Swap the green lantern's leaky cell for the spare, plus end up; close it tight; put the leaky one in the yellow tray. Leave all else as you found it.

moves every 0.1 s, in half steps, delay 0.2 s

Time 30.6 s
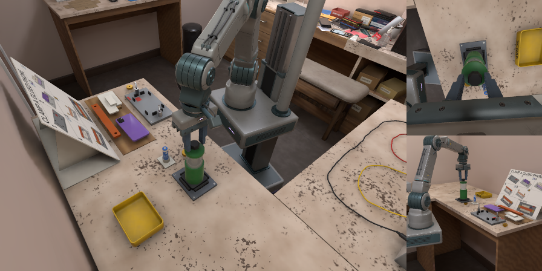C544 R497624372500600500415500448040e534549450

R500498500500568500500e517502492
R500500500500528500500
R500500500
hold
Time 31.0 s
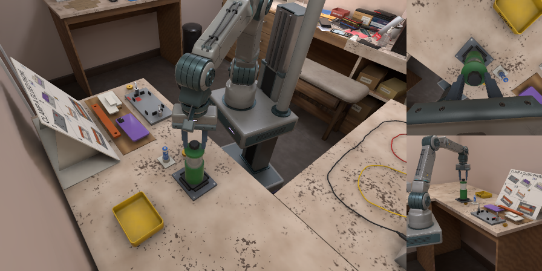C544 R497624372500600500400500505040e537549448

hold
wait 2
R500502500
hold
hold
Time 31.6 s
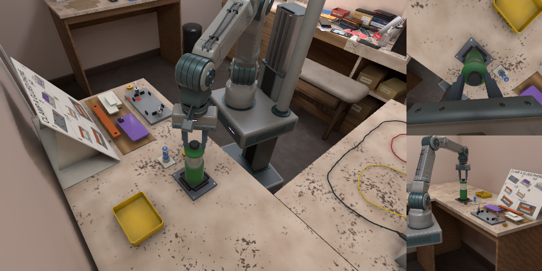C544 R497624372500600500400500506040e537549448

hold
R500500502500476500460
R500500500500450500500
R498498500500420500500
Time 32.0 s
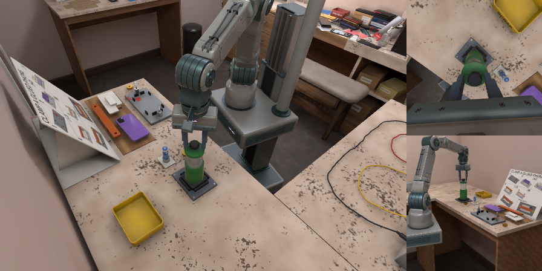C544 R497625372500600500400500506040e537549448

R500498500500400500500
R500498500500390502500
R500498500498388502500
R500498500500388500500
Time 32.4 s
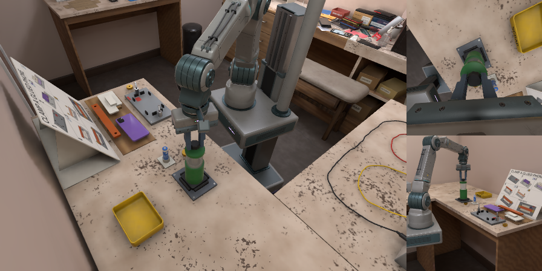C544 R497625372501600501410501457026e535549449

R500498500500386500500
R500498500500386500500
R500498500500388500500
R500498500500388500500
